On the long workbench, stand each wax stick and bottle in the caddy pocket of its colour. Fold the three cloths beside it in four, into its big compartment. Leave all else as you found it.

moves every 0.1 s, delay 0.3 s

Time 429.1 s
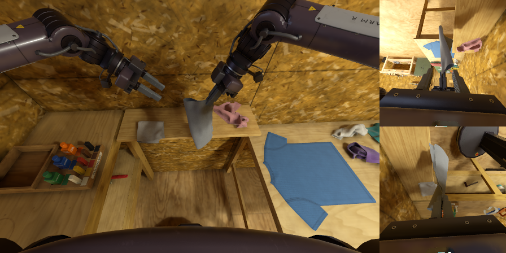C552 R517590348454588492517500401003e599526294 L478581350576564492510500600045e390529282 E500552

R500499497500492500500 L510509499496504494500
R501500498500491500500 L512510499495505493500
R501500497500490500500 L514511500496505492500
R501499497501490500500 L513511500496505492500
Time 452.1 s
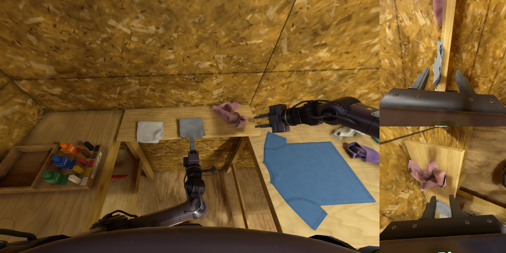C551 R577633362449574544509556417030e627550262 L503659352496505600500600495060e446623255 E500552

L499504515
L498505515
L499506514
L499505511
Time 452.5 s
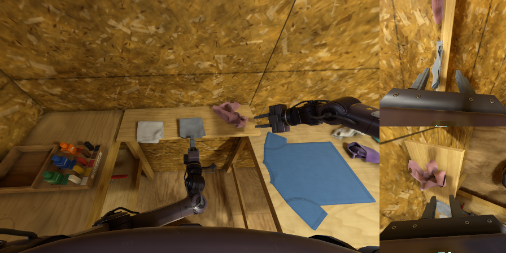C551 R578633362449574544509556417030e627550262 L504660356496505600500600495060e448623257 E500552

L499503508
L498502505
L499501502
R498499499 L499503500
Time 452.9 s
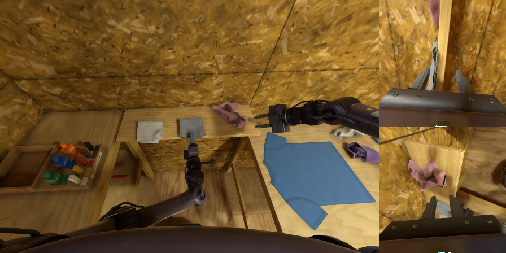C551 R577633362449574544509555417030e627550262 L504663363496505600500600495060e453622260 E500552

L499504500
L499503499
L499501499
hold
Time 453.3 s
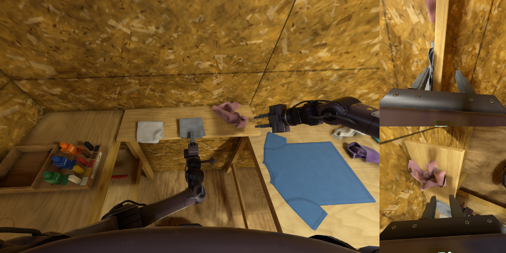C551 R577633362449574544509556417030e627550262 L503664365496505600500600495060e455621261 E500552

L499500498
L499500496
L499499494
L499499494
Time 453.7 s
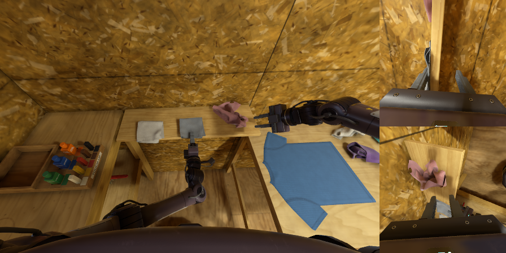C551 R577633362449574544509556417030e627550262 L503665365496505600500600495060e455621261 E500552

L499500494
L499500493
L499499493
L499499493
